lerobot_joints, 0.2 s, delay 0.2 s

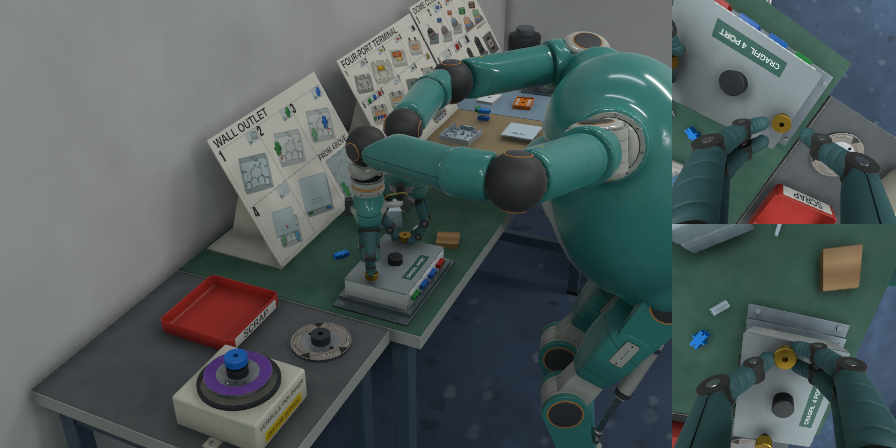R joints 117 0 -69 59 87 -94 -95, 423 213 71, 1 0 -100, -100 4 -1, 17, tips 0 -18 145, 12 17 147, -12 15 146. L joints 104 92 -80 107 -78 84 138, 469 360 98, 0 0 -100, -18 98 0, 33, tips 0 26 145, 12 -25 147, -12 -24 147. Torso joints 425. Base. Camera 231 1688 955, 19 -85 -50, -98 -19 -5
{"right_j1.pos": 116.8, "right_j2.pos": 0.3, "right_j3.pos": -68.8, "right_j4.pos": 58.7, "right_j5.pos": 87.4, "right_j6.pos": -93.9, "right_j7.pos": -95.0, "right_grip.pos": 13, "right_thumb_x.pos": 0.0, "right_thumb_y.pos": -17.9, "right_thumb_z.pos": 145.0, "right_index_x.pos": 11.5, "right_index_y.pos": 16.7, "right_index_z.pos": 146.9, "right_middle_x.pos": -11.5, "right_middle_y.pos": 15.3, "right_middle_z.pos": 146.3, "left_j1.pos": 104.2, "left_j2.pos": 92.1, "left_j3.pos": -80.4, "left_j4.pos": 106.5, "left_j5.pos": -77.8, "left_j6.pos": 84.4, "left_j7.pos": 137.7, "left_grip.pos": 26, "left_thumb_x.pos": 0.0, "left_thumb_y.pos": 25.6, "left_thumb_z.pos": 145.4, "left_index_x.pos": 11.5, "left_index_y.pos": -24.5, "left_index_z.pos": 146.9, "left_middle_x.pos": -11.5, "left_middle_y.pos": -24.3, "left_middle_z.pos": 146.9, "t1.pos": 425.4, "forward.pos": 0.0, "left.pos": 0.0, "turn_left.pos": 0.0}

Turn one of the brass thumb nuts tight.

{"right_j1.pos": 116.1, "right_j2.pos": 0.7, "right_j3.pos": -68.2, "right_j4.pos": 59.8, "right_j5.pos": 86.5, "right_j6.pos": -94.0, "right_j7.pos": -78.8, "right_grip.pos": 1, "right_thumb_x.pos": 0.0, "right_thumb_y.pos": -7.4, "right_thumb_z.pos": 142.0, "right_index_x.pos": 11.5, "right_index_y.pos": 8.7, "right_index_z.pos": 144.9, "right_middle_x.pos": -11.5, "right_middle_y.pos": 8.2, "right_middle_z.pos": 143.9, "left_j1.pos": 103.6, "left_j2.pos": 92.0, "left_j3.pos": -80.6, "left_j4.pos": 107.0, "left_j5.pos": -78.3, "left_j6.pos": 83.6, "left_j7.pos": 138.2, "left_grip.pos": 21, "left_thumb_x.pos": 0.0, "left_thumb_y.pos": 21.1, "left_thumb_z.pos": 144.4, "left_index_x.pos": 11.5, "left_index_y.pos": -20.4, "left_index_z.pos": 145.9, "left_middle_x.pos": -11.5, "left_middle_y.pos": -20.3, "left_middle_z.pos": 145.9, "t1.pos": 425.3, "forward.pos": 0.0, "left.pos": 0.3, "turn_left.pos": 0.0}
